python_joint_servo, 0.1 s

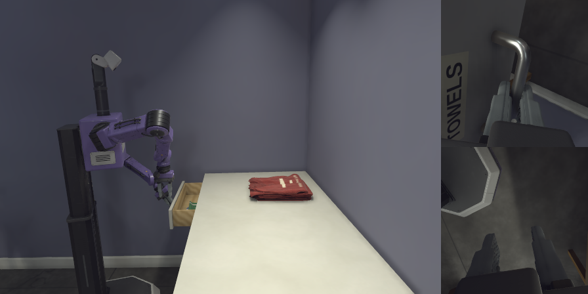R joints 112 39 44 134 -82 -65 36, 318 -140 914, 0 0 -100, 96 -28 0, 39. L joints -13 49 140 107 -163 -45 -36, 372 231 699, 51 -15 -85, -82 24 -53, 12. Torso joints 832. Base. Camera 242 -1584 1456, 25 95 -21, 97 -26 -3
right.servo_j([1.953, 0.681, 0.761, 2.345, -1.440, -1.137, 0.621])
right.gripper.move(0.039)
left.servo_j([-0.219, 0.852, 2.444, 1.864, -2.850, -0.781, -0.636])
left.gripper.move(0.012)
torso.move(0.832)
base.move(0.000, 0.000, 0.000)

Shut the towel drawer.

right.servo_j([1.950, 0.682, 0.761, 2.339, -1.436, -1.136, 0.611])
left.servo_j([-0.120, 0.801, 2.411, 1.791, -2.836, -0.756, -0.666])
left.gripper.move(0.000)
base.move(0.000, 0.000, 0.001)
